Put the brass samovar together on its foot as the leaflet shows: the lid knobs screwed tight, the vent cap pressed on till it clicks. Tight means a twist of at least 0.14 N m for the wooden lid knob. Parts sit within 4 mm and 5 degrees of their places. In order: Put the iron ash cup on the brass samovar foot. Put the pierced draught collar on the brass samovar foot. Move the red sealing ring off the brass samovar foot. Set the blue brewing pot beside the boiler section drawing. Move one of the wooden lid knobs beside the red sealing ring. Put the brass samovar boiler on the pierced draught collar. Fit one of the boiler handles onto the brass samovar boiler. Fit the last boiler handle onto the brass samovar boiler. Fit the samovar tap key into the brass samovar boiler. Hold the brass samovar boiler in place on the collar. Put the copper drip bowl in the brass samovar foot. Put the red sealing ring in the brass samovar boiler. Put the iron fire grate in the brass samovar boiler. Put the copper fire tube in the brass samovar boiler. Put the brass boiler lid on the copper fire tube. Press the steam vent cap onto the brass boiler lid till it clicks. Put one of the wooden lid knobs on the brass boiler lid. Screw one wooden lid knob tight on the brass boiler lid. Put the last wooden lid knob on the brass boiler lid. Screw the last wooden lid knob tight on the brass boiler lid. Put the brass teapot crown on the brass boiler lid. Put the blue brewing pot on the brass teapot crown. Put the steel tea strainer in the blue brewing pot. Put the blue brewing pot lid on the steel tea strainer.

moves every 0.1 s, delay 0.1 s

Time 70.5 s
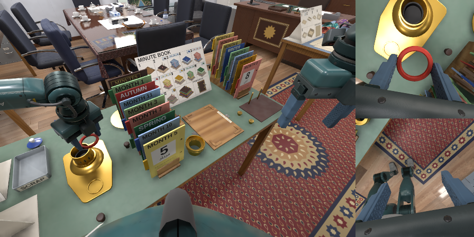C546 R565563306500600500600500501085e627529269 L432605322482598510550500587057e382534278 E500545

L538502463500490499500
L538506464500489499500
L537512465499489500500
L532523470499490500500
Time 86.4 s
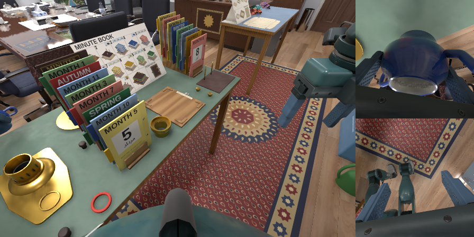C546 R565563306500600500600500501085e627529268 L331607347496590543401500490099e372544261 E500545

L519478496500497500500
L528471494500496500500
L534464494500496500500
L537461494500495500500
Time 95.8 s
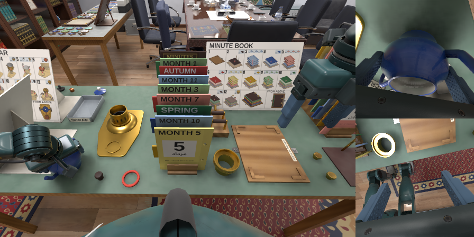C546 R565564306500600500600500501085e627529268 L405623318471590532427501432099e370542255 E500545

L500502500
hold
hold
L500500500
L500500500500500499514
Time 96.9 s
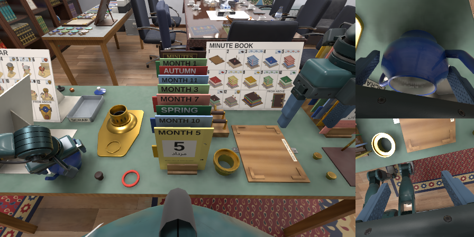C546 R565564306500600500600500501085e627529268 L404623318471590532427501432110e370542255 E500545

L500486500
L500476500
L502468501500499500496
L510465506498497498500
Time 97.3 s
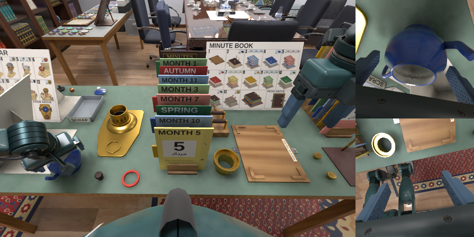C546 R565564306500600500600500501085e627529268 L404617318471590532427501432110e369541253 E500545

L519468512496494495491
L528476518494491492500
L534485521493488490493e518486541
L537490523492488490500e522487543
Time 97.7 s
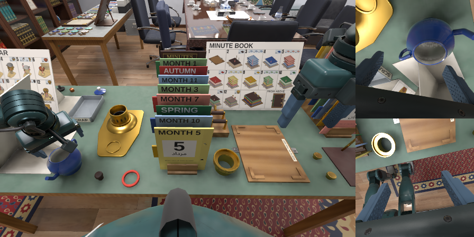C546 R565564306500600500600500501085e627529269 L412604323475593526433502426099e371537260 E500545

L538491523492488489493e523491539
L538494523493488489500e524494535
L538496523493487489493e524498532
L538499523494487488500e524502529
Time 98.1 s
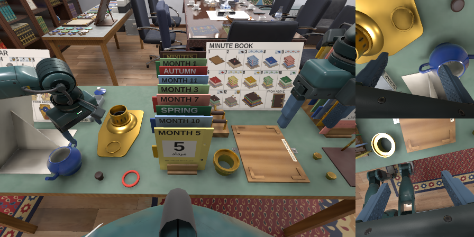C546 R565564306500600500600500501085e627529268 L428600333487599511448503415084e381533277 E500545

L538502524494488488493
L537506524495488488500
L538509524496488488494
L538513524497488487500
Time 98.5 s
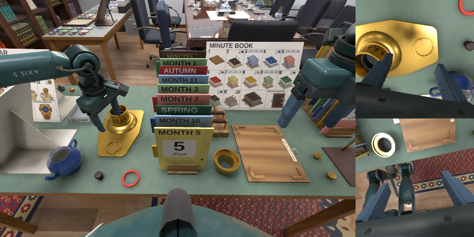C546 R565563306500600500600500501085e627529268 L444601343503600501465502406070e391535289 E500545

L538516525497488487492
L538518525497488487500
L538519524498488487495
L535518523498488488500
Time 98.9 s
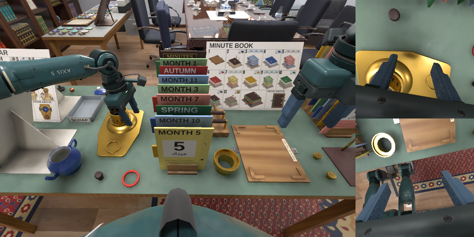C546 R565563306500600500600500501085e627529268 L460607354522598498483501401056e402542298 E500545

L532516522498489489500
L524512516499492492500
L514508510500495495500
L506503505
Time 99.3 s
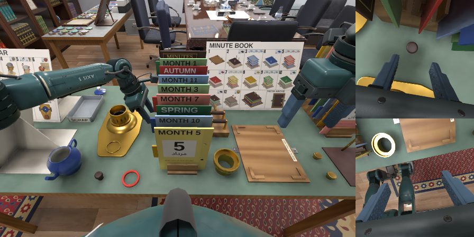C546 R565564306500600500600500501085e627529268 L473614363537593499498500400051e412549302 E500545

L501501502500499499503
hold
L500500500500500500497
L500500499
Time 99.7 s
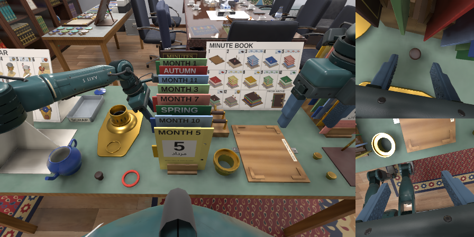C546 R565563306500600500600500501085e627529268 L475615364539592500501500400054e413550303 E500545

hold
hold
hold
L501504500
L502509500
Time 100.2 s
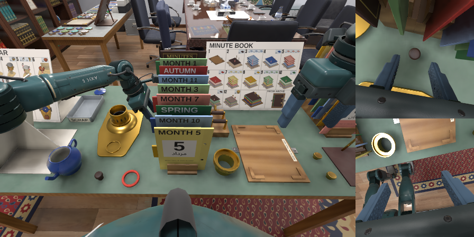C546 R565563306500600500600500501085e627529268 L475615364539592500501500400049e413550303 E500545

L504516500
L507520500
L508521499
L507519500501500500500
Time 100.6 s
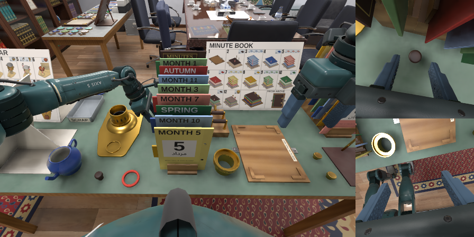C546 R565563306500600500600500501085e627529268 L477622364539592500501500400049e417554303 E500545

L506515500
L504509500
L502504500
hold
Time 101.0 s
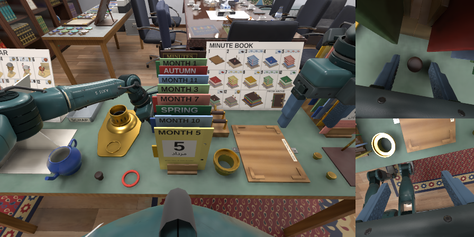C546 R565563306500600500600500501085e627529268 L479627364539592501501500400049e418557304 E500545

hold
L500500500
L500500500500500500460
L500500500500500500460
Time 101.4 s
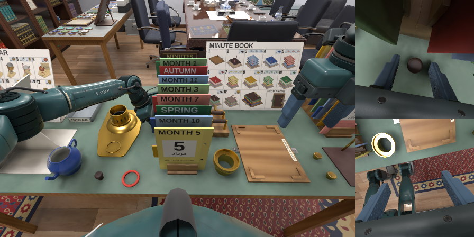C546 R565563306500600500600500501085e627529268 L479627364539592501501501400047e418557304 E500545

L500500500500500500460
L500500500500500500466
hold
hold
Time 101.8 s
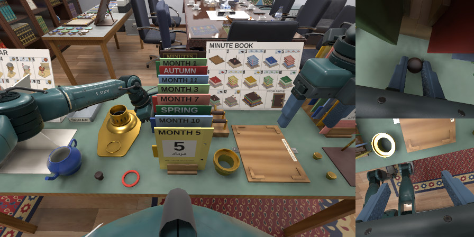C546 R565563306500600500600500501085e627529268 L479628364539592501501501400023e418557304 E500545

L500499500
L500496500
L499491500
L499484500
L498478500
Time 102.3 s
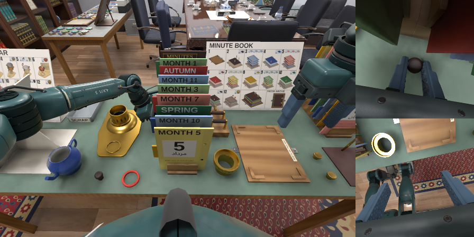C546 R565564306500600500600500501085e627529268 L479626364539592501501501400023e418556304 E500545

L498475501
L499476500
L499481500
L499488500
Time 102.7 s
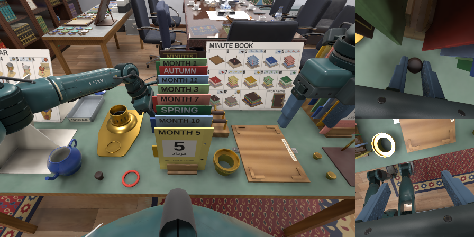C546 R565563306500600500600500501085e627529268 L478616364539592501501501400023e415551304 E500545

hold
L500499500
hold
hold
L494501497
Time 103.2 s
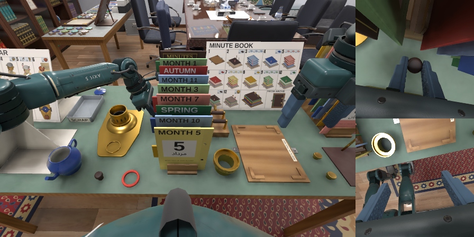C546 R565563306500600500600500501085e627529268 L478613364539592501501501400023e415549303 E500545

L486502494
L473504489
L462506484
L456507478e462497479
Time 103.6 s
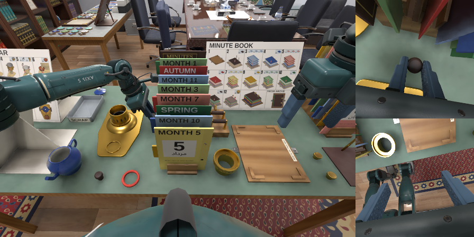C546 R565564306500600500600500501085e627529268 L470614361539592501501501400023e405550299 E500545

L457508472
L471508462
L488510453
L508509451
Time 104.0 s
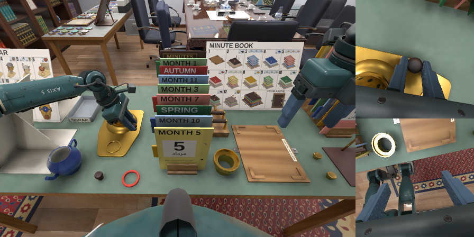C546 R565563306500600500600500501085e627529268 L456617349539592501501501400023e392549290 E500545

L521508453
L526508458
L523509465
L515511478
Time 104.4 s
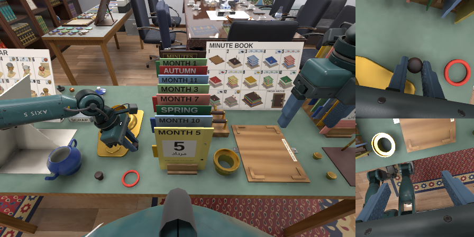C546 R565564306500600500600500501085e627529268 L463621329539592501501501400023e386549283 E500545

L506512491
L501509498
hold
hold
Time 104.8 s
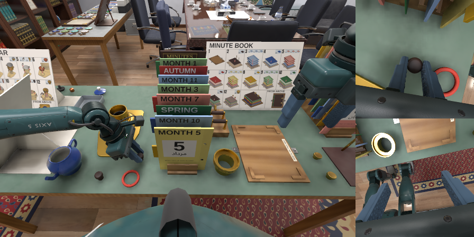C546 R565563306500600500600500501085e627529268 L467625323539592501501500400023e387551284 E500545

hold
L500501500
L500503500
L500505500
L500506501
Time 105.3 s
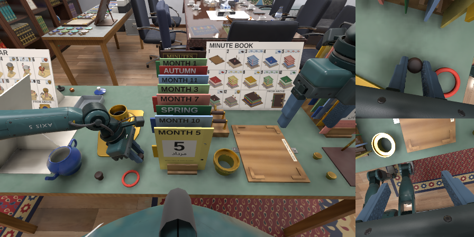C546 R565563306500600500600500501085e627529268 L467626323539592501501500400023e387551284 E500545

L500505501
L500504500
L500502500
hold
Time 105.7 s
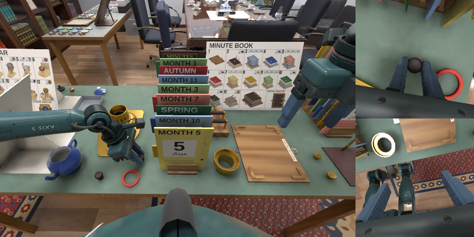C546 R565563306500600500600500501085e627529269 L467628324539592501501501400023e387552284 E500545

hold
L500502500500501500525
hold
L500501500500500500500
hold
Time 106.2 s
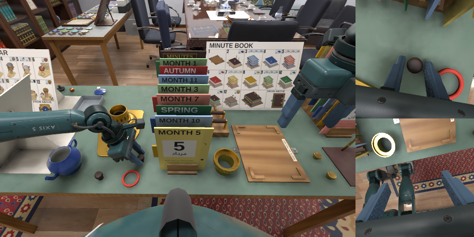C546 R565564306500600500600500501085e627529268 L467628324539592500500500400036e387552284 E500545

hold
hold
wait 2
L500494500
L499486500
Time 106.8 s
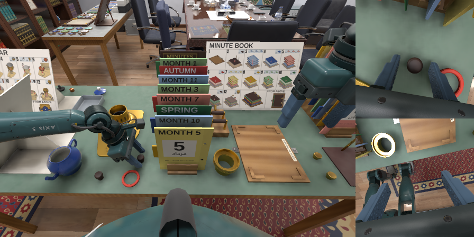C546 R565563306500600500600500501085e627529268 L467628324539592501500500400048e387552284 E500545

L495475502500499501500e496485498
L489467503500498501503
L477465506499497503500
L465467508498495504494
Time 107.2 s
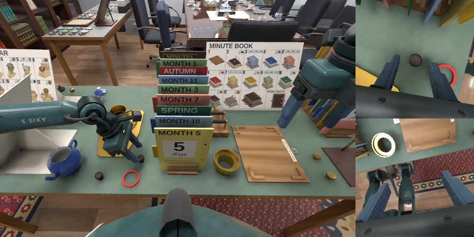C546 R565564306500600500600500501085e627529268 L465619324538593501502501400051e385547282 E500545

L460468510499494505500
L458468511499494505495
L458468511498493505500
L458468511498493505500
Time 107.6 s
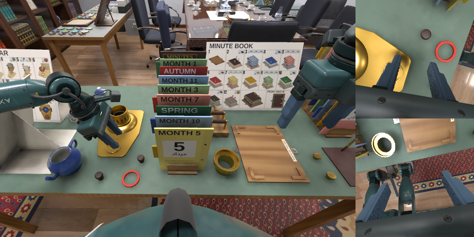C546 R565564306500600500600500501085e627529268 L448604328532595503510499400045e379541275 E500545

L458468511499494506500
L458468510499494506497
L459469510498494506500
L458469511498493505500
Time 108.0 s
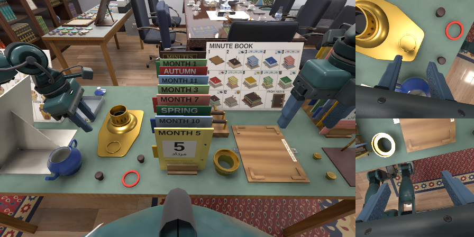C546 R565564306500600500600500501085e627529268 L428589332523597503521498402042e375536268 E500545

L458469511499494505500e499488496
L458468510499494506497
L458468510499493506500
L459468510499493506500
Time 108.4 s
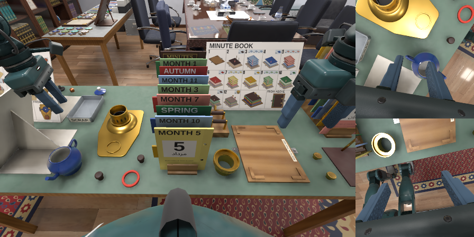C546 R565564306500600500600500501085e627529268 L412577336517599503529498404039e375532266 E500545

L458468510498494505500
L459468510498494505497
L458468510499494506507
L459469510499494506500
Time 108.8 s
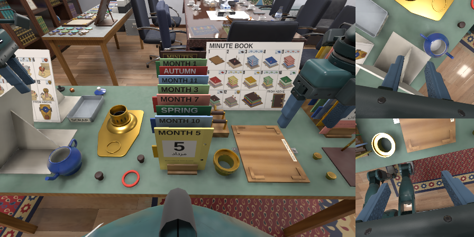C546 R565564306500600500600500501085e627529268 L394563340510600501538498408036e376528268 E500545

L462470509499494506500
L466473509499495505500
L475481507500496504500
L485489504500497503503
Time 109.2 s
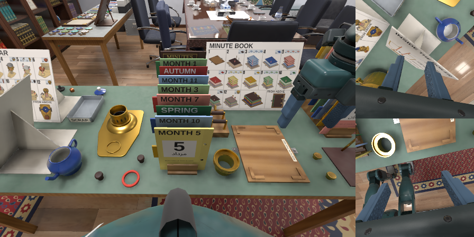C546 R565564306500600500600500501085e627529268 L378550343503600500546499411036e381522274 E500545

L493495502
L498499501500500501496
hold
hold
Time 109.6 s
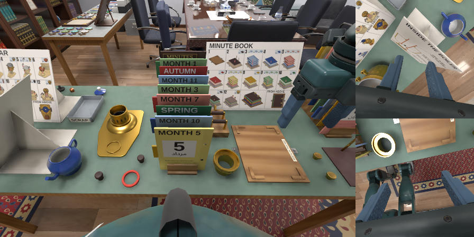C546 R565564306500600500600500501085e627529268 L374547344500600500548500412038e383520275 E500545

hold
hold
R500498500 L500498500e500496499
R500492500e500492500 L500492500e501489499
R500484500e500485500 L500484500e501483500
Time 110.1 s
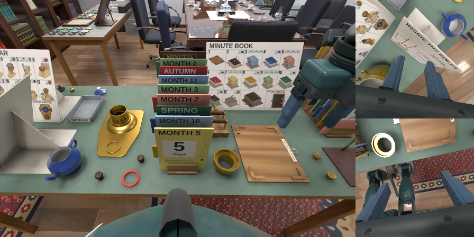C546 R565564306500600500600500501085e627529268 L374547344500600500548500412035e383520275 E500545

R500477500e499480501 L500477500e502479501
R500477500e499480501 L500476500e502479502
R500480500e500482501 L500479500e501481501
R500481500e500482500 L500482501e500481501
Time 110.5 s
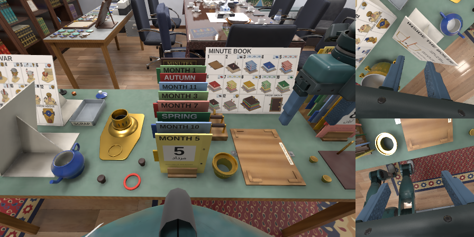C546 R565562306500600500600500501085e627528269 L374545344500600500548500412035e384518276 E500545

R500481500e500481500 L500482500e500480500
R500482500e500482500 L500482500e500482500
R500482500e500482500 L500482500e500482500
R500484500e500482500 L500483500e499483500
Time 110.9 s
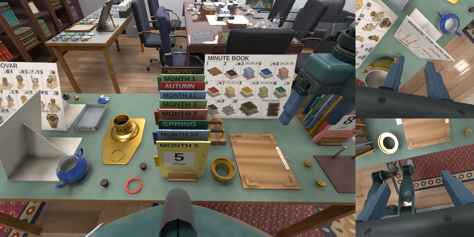C546 R565561306500600500600500501085e627528269 L374545344500600500548500412035e384518276 E500545

R500488500e501483499 L500487500e497484499
R500494500e501489499 L499494500e498489498
Le499497499
L500500500
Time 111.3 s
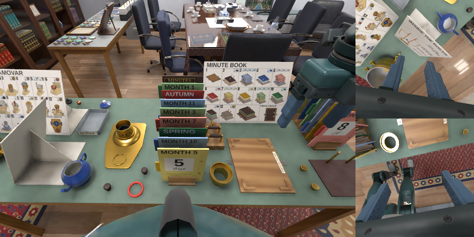C546 R565564306500600500600500501085e627529269 L374547345500600500548500412035e383519275 E500545

hold
R500499500
B500500501
B502504507
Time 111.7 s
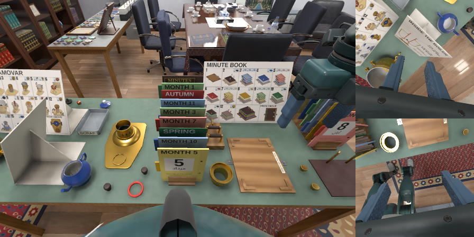C546 R565564306500600500600500501085e627529268 L374547344500600500548500412035e383519275 E500545

B506511517
B510519528
B514526537
B516530544
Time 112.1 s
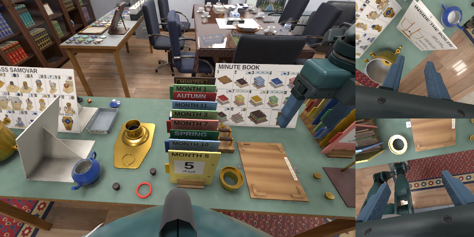C546 R565564306500600500600500501085e629529266 L374547344500600500548500412035e385519276 E500545

B517533548
B516533550
B515532547
B514528541
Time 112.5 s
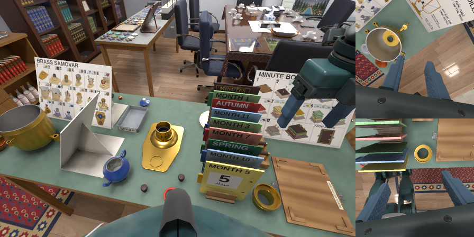C546 R565564306500600500600500501085e627529268 L374547344500600500548500412035e383519275 E500545

B512522532
B508514522
B503506511
hold
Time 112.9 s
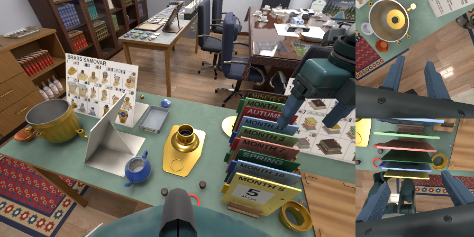C546 R565564305500600500600500501085e628529267 L374548344500600500548500412035e384519275 E500545

R502500499
hold
hold
hold
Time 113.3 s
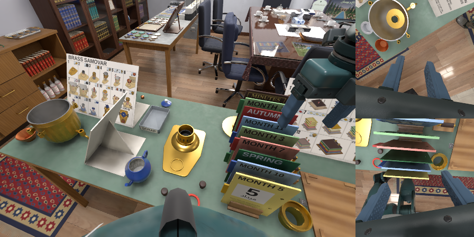C546 R565564306500600500600500501085e627529268 L374547344500600500548500412035e383519275 E500545

hold
hold
hold
L500507501
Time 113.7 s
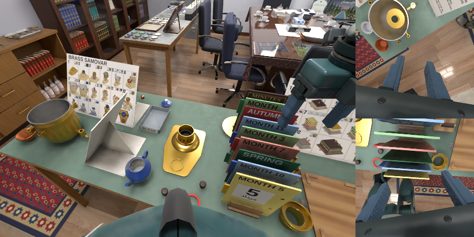C546 R565564306500600500600500501085e627529268 L374547344500600500548500412035e383519275 E500545

L500515502
L500528505
L499539507
L500547508
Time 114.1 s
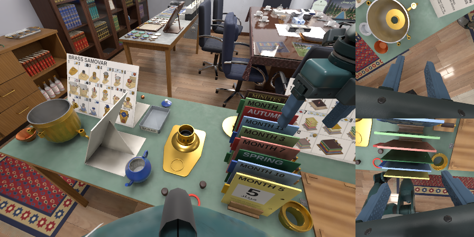C546 R565564306500600500600500501085e627529268 L374558346500600500548500412035e381524275 E500545

L500551509
L500553509
L500554509
L500554510
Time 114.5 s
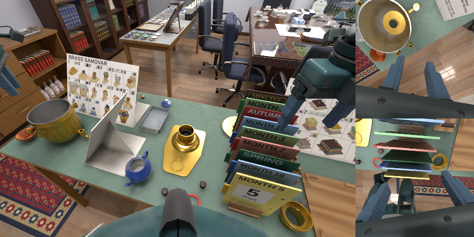C546 R565564306500600500600500501085e627529268 L374581350500600500548500412035e380532276 E500545

L500552510
L500549509
L501544507
L501532505
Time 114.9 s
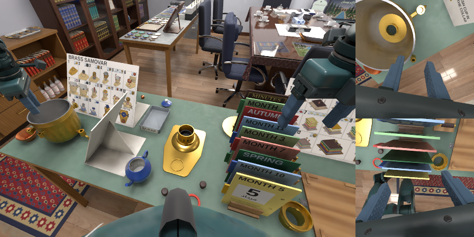C546 R565564306500600500600500501085e627529268 L374600354500600500548500412035e382538279 E500545

L500519503
L500508502
hold
hold
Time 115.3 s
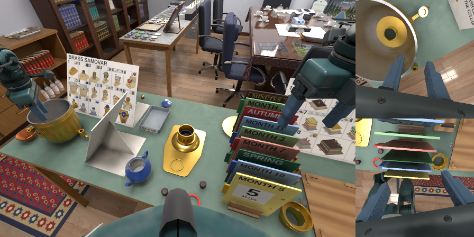C546 R565564306500600500600500501085e627529268 L374607355500600500548500412035e384542281 E500545

L500500500
L500501500
L499507500
L499514499
L499523499
L499529499
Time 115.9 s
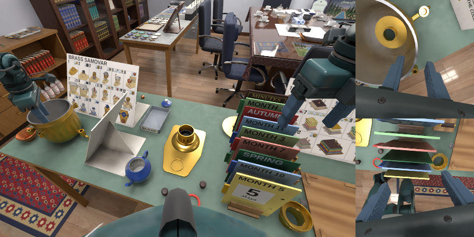C546 R565564306500600500600500501085e627529268 L373611355500600500548500412035e384544281 E500545

L500531499
L501529500e506509506
L500523500
L500515500
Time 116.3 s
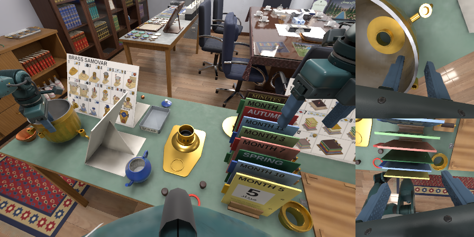C546 R565564306500600500600500501085e627529268 L373624354500600500548500412035e386549283 E500545

L500508499
L500502500
hold
hold
L500500500500500500466
